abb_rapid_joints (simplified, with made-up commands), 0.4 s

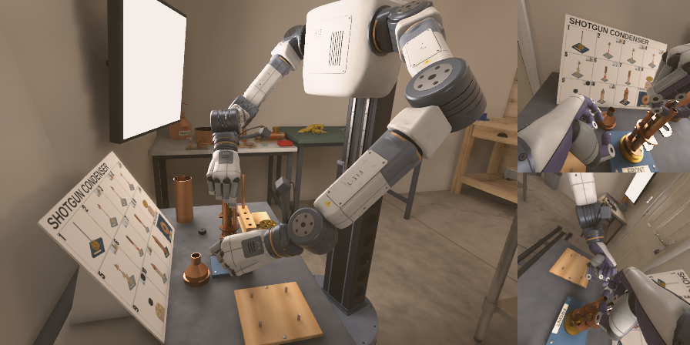R joints 41 5 -61 76 43 -54 -7, 530 130 168, 1 6 -100, 47 88 6, 0, tips 18 35 106, 19 54 108, 7 45 63, -11 43 56, -22 42 51. L joints 55 42 -107 60 19 28 110, 569 197 96, -12 -76 -64, -99 15 0, 11, tips 18 -28 107, 18 -66 108, 6 -43 74, -10 -40 66, -21 -39 59. Torso joints 860. Base. Camera 815 694 464, -51 -80 -31, -85 53 3
T_ROB_R: MoveAbsJ [41.0,5.3,-61.2,76.1,43.4,-53.8,-7.3], v10, fine, tool0;
T_ROB_R: g_MoveTo 0.0;
T_ROB_R: Set_thumb [17.7,34.8,106.1];
T_ROB_R: Set_index [18.7,54.2,108.1];
T_ROB_R: Set_middle [6.5,45.1,62.6];
T_ROB_R: Set_ring [-10.5,43.2,55.6];
T_ROB_R: Set_little [-22.0,41.6,51.3];
T_ROB_L: MoveAbsJ [55.4,42.4,-106.7,60.3,18.8,28.1,109.7], v10, fine, tool0;
T_ROB_L: g_MoveTo 11.5;
T_ROB_L: Set_thumb [17.6,-28.0,106.5];
T_ROB_L: Set_index [17.7,-65.8,107.6];
T_ROB_L: Set_middle [6.3,-43.2,73.8];
T_ROB_L: Set_ring [-9.7,-40.1,66.3];
T_ROB_L: Set_little [-21.1,-38.8,59.1];
Set_torso [859.6];
Set_base [0.0,0.0,0.0];

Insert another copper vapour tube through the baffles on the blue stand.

T_ROB_R: MoveAbsJ [40.8,5.2,-61.3,75.5,43.3,-53.2,-7.7], v20, fine, tool0;
T_ROB_R: Set_thumb [18.6,42.3,102.4];
T_ROB_R: Set_index [19.9,47.8,104.0];
T_ROB_R: Set_middle [6.5,44.6,63.0];
T_ROB_R: Set_ring [-10.3,42.7,55.6];
T_ROB_R: Set_little [-21.3,40.7,52.0];
T_ROB_L: g_MoveTo 11.7;
T_ROB_L: Set_thumb [17.7,-27.9,106.5];
T_ROB_L: Set_index [17.8,-65.7,107.7];
T_ROB_L: Set_middle [6.3,-43.2,73.9];
T_ROB_L: Set_ring [-9.7,-40.1,66.4];
T_ROB_L: Set_little [-21.0,-39.1,58.3];
Set_base [0.0,0.1,0.0];
